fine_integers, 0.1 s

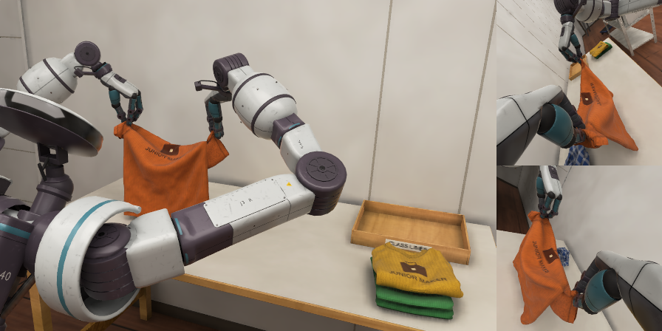R 758 -103 1158, 12 2 -99, 72 68 10, 0, tips 20 48 154, 30 64 155, 6 57 153. L 744 241 1163, 15 6 -99, -36 93 0, 0, tips 19 -47 154, 28 -65 156, 6 -63 154. Base. Camera -501 -771 1487, 87 38 -30, 41 -91 3
75762,-10344,115761,12084,27834,953,0,2020,4780,15382,3045,6381,15530,607,5702,15293,74363,24101,116282,-5432,29308,452,0,1905,-4740,15408,2777,-6517,15553,631,-6322,15383,0,0,0

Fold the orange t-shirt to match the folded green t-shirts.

76890,-12197,118168,11866,27668,1126,0,2353,6910,14608,2889,4796,14933,676,5392,15176,75857,22573,119287,-5543,29120,487,0,2395,-7067,14537,2843,-4716,14841,667,-5808,15204,-7,-14,1
